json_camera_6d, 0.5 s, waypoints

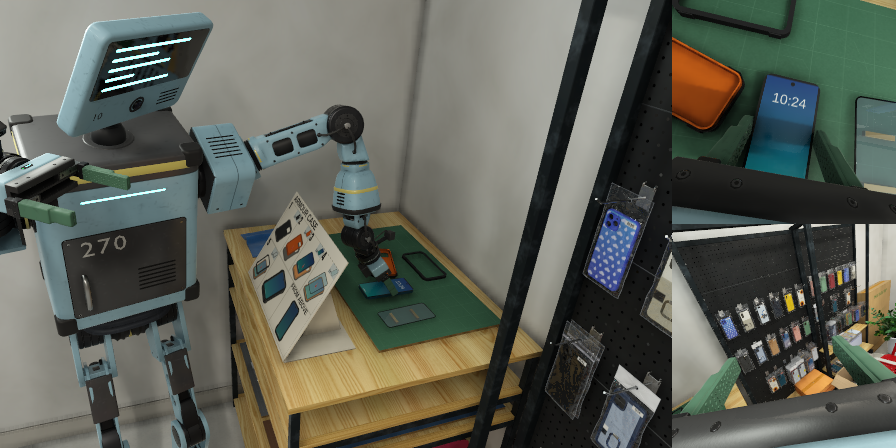R -336 -36 727, 96 23 -16, -25 45 -86, 110. L 154 178 1549, 45 69 56, 33 45 -83, 72. Base. Camera 884, 6 -89 -45
{"right": {"position": [-0.336, -0.036, 0.727], "rotation": [0.120, -0.862, -0.492, -0.250, 0.453, -0.855], "gripper": 0.110}, "left": {"position": [0.154, 0.178, 1.549], "rotation": [0.826, -0.563, 0.028, 0.333, 0.448, -0.830], "gripper": 0.072}, "base": [0.000, 0.000, 0.000]}

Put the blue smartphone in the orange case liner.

{"right": {"position": [-0.336, -0.036, 0.727], "rotation": [0.120, -0.862, -0.492, -0.250, 0.453, -0.855], "gripper": 0.110}, "left": {"position": [0.156, 0.144, 1.551], "rotation": [0.779, -0.613, 0.131, 0.463, 0.421, -0.780], "gripper": 0.060}, "base": [0.000, 0.000, 0.000]}
